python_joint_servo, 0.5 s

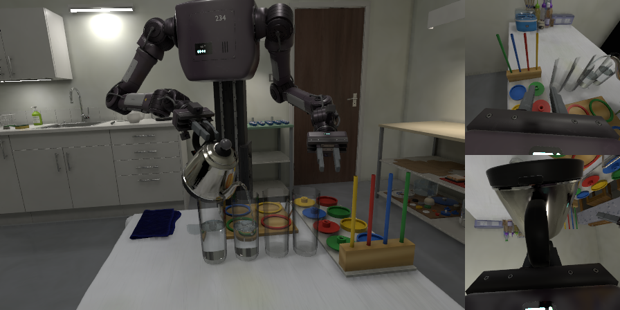R joints 10 38 -58 120 0 -28 -149, 425 61 289, 60 69 -41, -75 66 0, 18. L joints -44 -1 34 118 -34 -13 14, 355 375 188, 84 1 -55, 1 -100 0, 30. Torso joints 875. Base. Camera 1125 280 395, -95 -22 -22, -21 98 -4
right.servo_j([0.171, 0.667, -1.011, 2.096, -0.008, -0.496, -2.607])
right.gripper.move(0.018)
left.servo_j([-0.767, -0.021, 0.587, 2.061, -0.586, -0.221, 0.250])
left.gripper.move(0.030)
torso.move(0.875)
base.move(0.000, 0.000, 0.000)

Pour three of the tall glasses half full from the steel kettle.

right.servo_j([0.172, 0.669, -1.009, 2.103, -0.005, -0.496, -2.608])
right.gripper.move(0.000)
left.servo_j([-0.768, -0.022, 0.587, 2.060, -0.586, -0.219, 0.249])
